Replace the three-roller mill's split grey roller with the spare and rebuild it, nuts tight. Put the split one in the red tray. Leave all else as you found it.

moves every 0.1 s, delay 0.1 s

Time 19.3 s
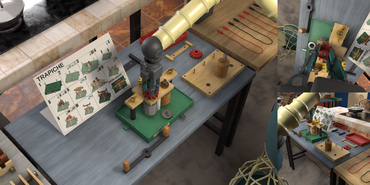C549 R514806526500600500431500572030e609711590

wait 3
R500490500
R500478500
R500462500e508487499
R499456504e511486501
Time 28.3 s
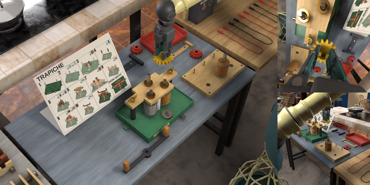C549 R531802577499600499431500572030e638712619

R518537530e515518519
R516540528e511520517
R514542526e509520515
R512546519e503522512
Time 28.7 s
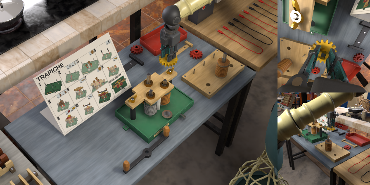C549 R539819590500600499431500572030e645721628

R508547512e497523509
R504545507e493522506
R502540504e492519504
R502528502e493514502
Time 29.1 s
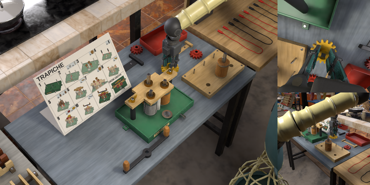C549 R542841595500600499431500572030e645731632

R501517500500500500522
R500506499
hold
hold
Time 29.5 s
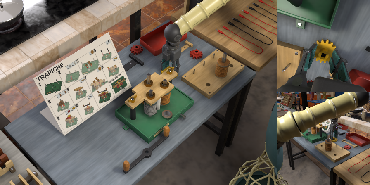C549 R542847596500600499431500572052e643735633

hold
hold
R500485499
R499469499500500500508e507485498
R495456497e507481496
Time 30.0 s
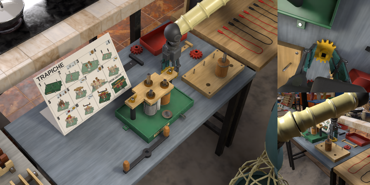C549 R542845596500600499431500572052e643734633

R490453493500499500500e502481493
R479459485500497500500e489484487
R469469478500495499500e475490481
R463475473500494499500e469494478
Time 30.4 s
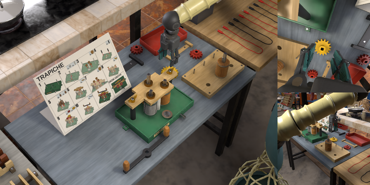C549 R537826592499600499429500571060e643726629

R463476471500494500500e468495477
R465476470501495501500e469495476
R465477469500495501500e469496475
R465480467500494500500e468498473
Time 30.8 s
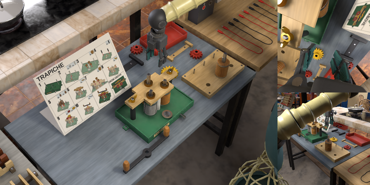C549 R521815580500600500423500564060e630723619

R466482465500494500500e469499472
R468483463500494500500e470500471
R469484461500494501500e471500470
R470490459500494501500e470502468
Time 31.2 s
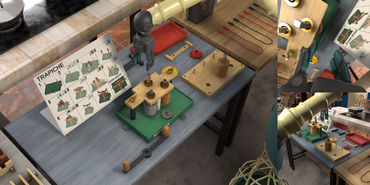C549 R506807565501600499418501557060e615723607

R471496458500493501500e470506468
R472500457500493501500e470508467
R474502455500494501500e471509465
R476503453500494500500e473510464
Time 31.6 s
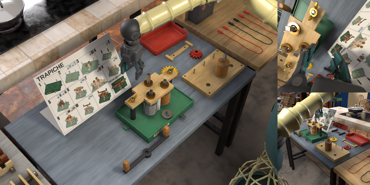C549 R492804547500600499412501548060e602725592

R478504453500494500500e475510463
R480503452500494501500e477508463
R482505453500494501500e479510464
R487510462500495501500e483511472
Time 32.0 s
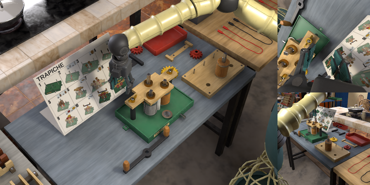C549 R483806529501600499409501541060e590730576

R492515474500497501500e489510482
R496510488e495506492
hold
hold
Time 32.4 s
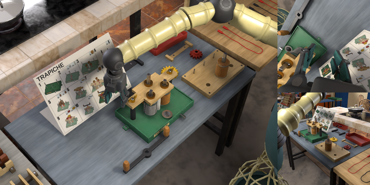C549 R478810514500600500406500535060e584734566

hold
R514500494
R529500490
R533499503e516486525
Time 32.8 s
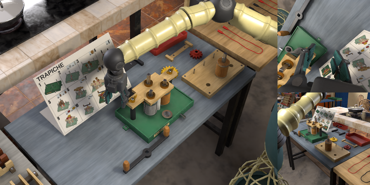C549 R480810513500600499406500535058e585732568

R529499522e518491532
R520499535e518493532
R513500538e516497528
R502501538e510503521
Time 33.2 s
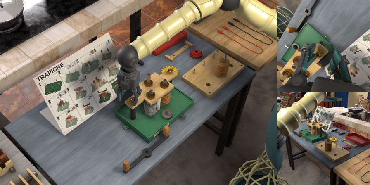C549 R491810519499600499406499535058e593727580

R490501533e502508510
R476500517e491512493
R468499500e482514478
R472500480e479511469
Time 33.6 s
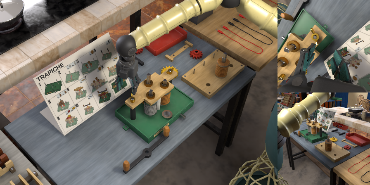C549 R490810532500600499406500535060e594730584

R479500468e482507468
R488499462e485504470
R496499462e490500476
R511500468e499493491
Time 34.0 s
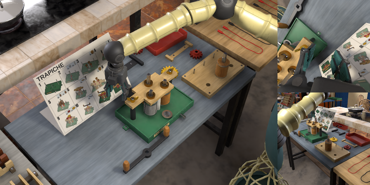C549 R478810521501600499406501535060e586734571

R524500478e507486506
R530500500e514485521
R529499518e518487529
R523499532e519492532
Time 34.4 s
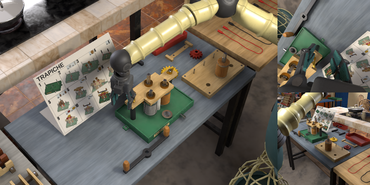C549 R486810512499600500406499535059e588729572

R515499538e517496530
R504499539e512501523
R493500534500499499500e504506512
R479501519e492512496
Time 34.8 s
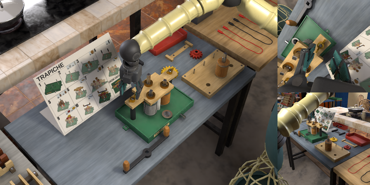C549 R493810527499600499406499535060e596727584

R468500504e483514481
R470500485e480512471
R477500470e481509467
R485499462e484505468
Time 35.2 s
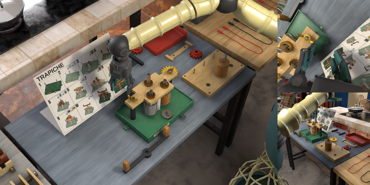C549 R482810530501600499406501535060e590732578

R493499461e488501474
R508500466e497494488
R522500476e506488503
R530500495e513485518
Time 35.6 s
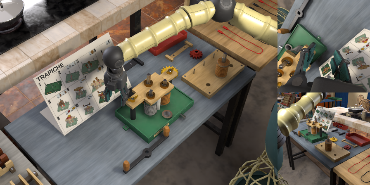C549 R479810514500600500406501535059e585733568

R530499514e518486529
R524499529e519490532
R517499536e518495530
R509499541e514500526
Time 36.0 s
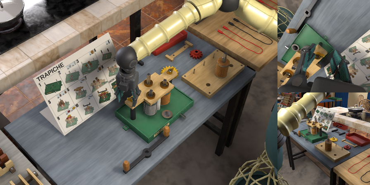C549 R490810517499600499406499535057e592727578

R497499537e508504517
R481500523e495510500
R470500507e485514484
R470500489e480513473
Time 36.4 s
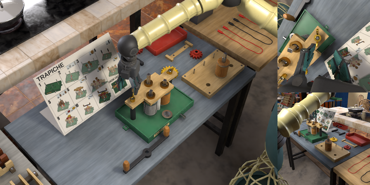C549 R489809532500600499406500535060e595729585

R476501473e480510468
R483500464e484505468
R491499461e486502471
R505500465e495495484
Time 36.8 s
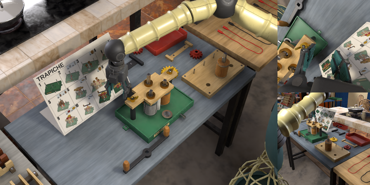C549 R479809523501600499406501534060e587734572

R518499473e504489499
R528499491
R531499509
R526499525
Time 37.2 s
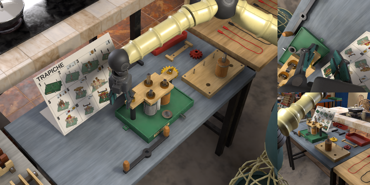C549 R483809512500600500406500535059e588730571

R518499535e518495531
R510500540e514502529
R500500538e509504520
R484500526e498509503
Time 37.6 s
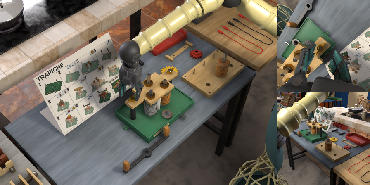C549 R493809525499600500406499535059e596726584

R471500512e487514487
R469500493e480513474
R473500476e480510468
R481499465e482506467
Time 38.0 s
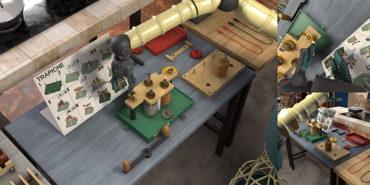C549 R483809531501600499406501534060e591732580

R489499461e487502471
R502500464e494497482
R514500471e501491494
R526499486e510485511
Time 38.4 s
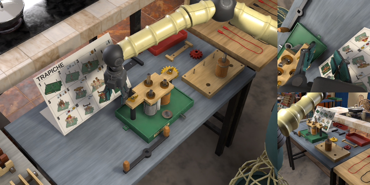C549 R479809516501600500406501535059e585733568

R531499504e517484525
R527499521e518489531
R519499533e518494531
R510500539e516498528
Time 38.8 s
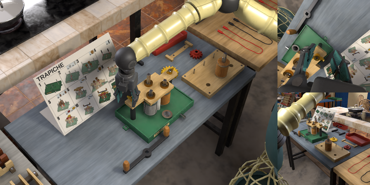C549 R490809516499600500406499535060e591727576

R505501533e512501521
R504503501e501501503
R504506470e492500486
R502505470e492499485
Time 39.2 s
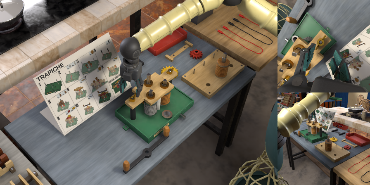C549 R494810526500600499406500535060e596726584

R501501488e497500494
hold
R501500502500500500460
R500501499500500500460
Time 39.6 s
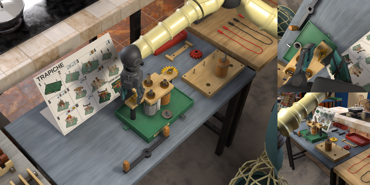C549 R494811519500600500406500535060e594726581

R500501498500500500460
R500500501500500500463
hold
hold
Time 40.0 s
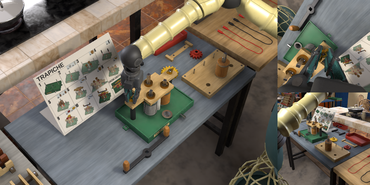C549 R495811519500600500406500535018e594726581

R498500501
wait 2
R498499501
R498498501
R499496501
R499495500
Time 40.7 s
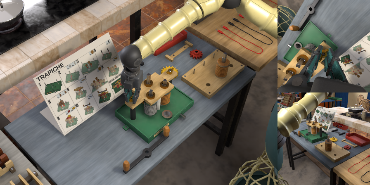C549 R495811519501600500406501535018e594726581

R499495500
R500495500
R500496500
hold
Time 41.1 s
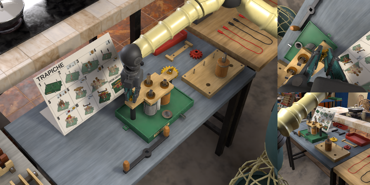C549 R495809519500600500406500535018e594725580

hold
hold
R500489499
R500480496500502500500
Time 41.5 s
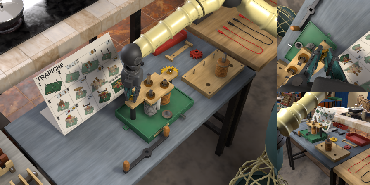C549 R495808519500600500406500535018e595725580

R501484484500507500500e499491490
R502497471500512500500e493495483
R501511463500516500500e490498477
R502522461500517500500e488502475
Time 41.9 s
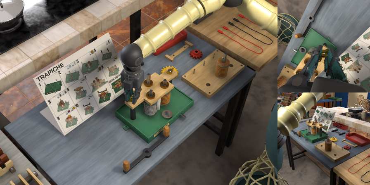C549 R495804510500600500412500547018e594721576

R502533466500514500500e486510478
R501540474500511500500
R501546480499509500500
R501548484499507500500e488521490
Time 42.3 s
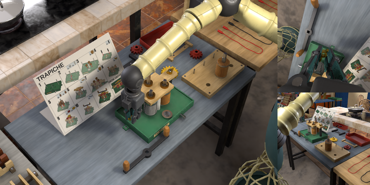C549 R495819496500600500423500564018e588725566

R502548486500506501500e488523491
R501547487500506501500e488522489
R501543489500504500500e490520489
R501537493500503500500e492519492
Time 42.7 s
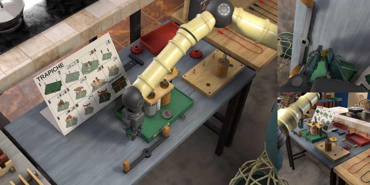C549 R496841490500600500429500571018e582735561

R501527497e495515497
R500516499500500501526
R500507500
R500501500500500500500
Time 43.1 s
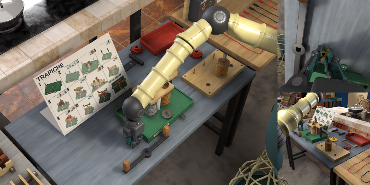C549 R496851489500600500431500572026e579741558

R500499500
hold
hold
R501485501
R503469503500501500516
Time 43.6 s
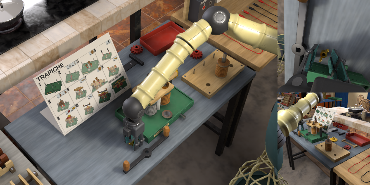C549 R496851489500600500431500572044e579741558

R507458507e512473511
R510454510500502500500e515472516
R512453514500502500500e518470518
R515454517500503499500e520469519
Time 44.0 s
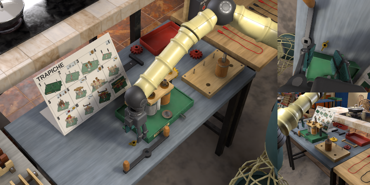C549 R498835492499600500432500574060e584730562

R518456521500504499500e522470522
R519459524500504499500e525471524
R520461527500504499500e527473525
R521464530500505499500e528475526
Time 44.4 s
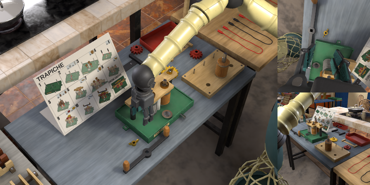C549 R506815500499600500436500577060e594717572

R522469534500506499500e529478528
R522475538500506499500e530481529
R521481543500507499500e531485530
R520486545500507499500e531489530
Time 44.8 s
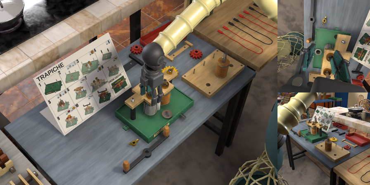C549 R514803513499600500442500581060e607706584

R518489547500507500500e530492530
R516492548500507500500e529494529
R514500549500507499500e525499527
R511508549500507499500e522504525
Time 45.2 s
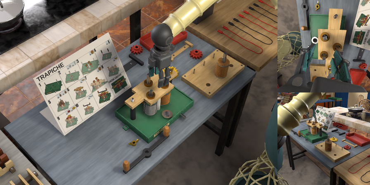C549 R524796535499600499452500588060e621702597

R508514548500507499500e518508523
R506516548501507499500e516509522
R503516548501506500500e514510520
R501517546501506500500e512511518
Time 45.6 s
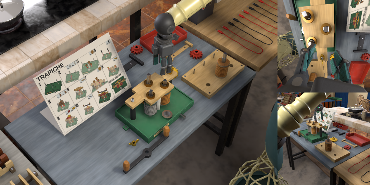C549 R528802557500600499462501592060e630705608

R500518537500505500500
R499517525500504500500
R499510513
hold
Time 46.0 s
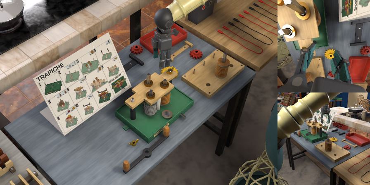C549 R528809573500600499469501595060e634710614

hold
hold
R490500487
R483499475e479501485
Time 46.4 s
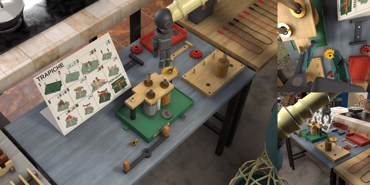C549 R528810574500600500469500595060e634710615

R494500469e487498488
R513500472e501491494
R530499486e515488503
R537498499e525489512
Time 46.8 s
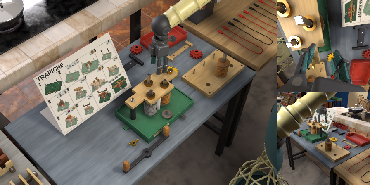C549 R526810563500600500469500595059e629709610

R538499509e530492516
R535500516e531495517
R524499525e527501517
R509499531e518506515
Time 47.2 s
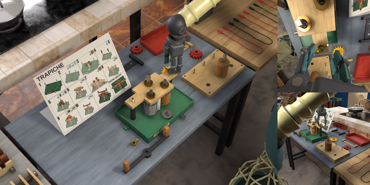C549 R542810566499600500469500595060e641705615

R489500528e501509508
R473500519e485509498
R464500505e474509490
R462500492e469508485
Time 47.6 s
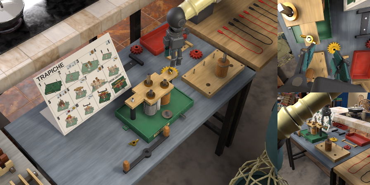C549 R539810577500600499469501595060e643708619

R465500482e468505481
R472499476e472502480
R489500470e482497484
R507500468e495492490
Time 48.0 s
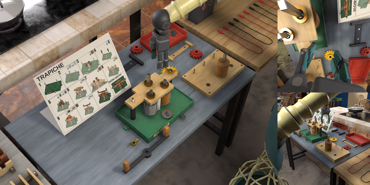C549 R525810571500600499469501595060e630711612

R524500479e510489500
R535499493e522488508
R538499506e529490514
R537500513e531494517
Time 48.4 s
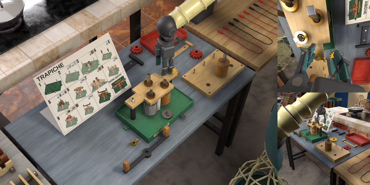C549 R533810562499600500469500595058e633706611

R528499523e529499519
R515499530e523503517
R496500529e507507510
R479500523e491510502
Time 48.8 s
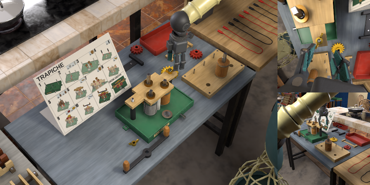C549 R545810571499600499469500595061e646705618

R467500510e478510493
R462500496e470508486
R462500485e467506482
R467500479e469505481
